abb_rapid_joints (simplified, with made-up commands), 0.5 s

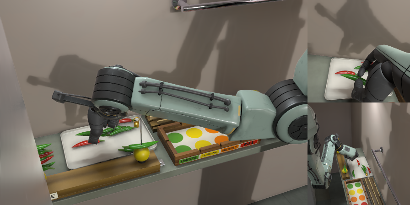R joints -33 14 91 -38 -92 95, 606 192 778, 25 13 -96, 47 -88 0, 1, tips 22 42 129, 24 70 130, 8 54 76, -14 52 67. Torso joints 614. Camera 167 623 1296, 43 -70 -57, -85 -53 1
MoveAbsJ [-33.5,13.9,90.9,-38.2,-92.0,95.0], v10, fine, tool0;
g_MoveTo 1.0;
Set_thumb [22.0,41.8,128.6];
Set_index [24.3,69.8,130.4];
Set_middle [8.3,54.0,75.5];
Set_ring [-14.0,51.7,67.3];
Set_torso [614.1];

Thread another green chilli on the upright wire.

MoveAbsJ [-31.6,2.4,118.8,-31.0,-94.3,69.1], v300, fine, tool0;
g_MoveTo 0.1;
Set_thumb [22.5,47.4,125.6];
Set_index [25.2,64.3,127.6];
Set_middle [8.3,53.3,76.0];
Set_ring [-14.3,52.1,67.2];
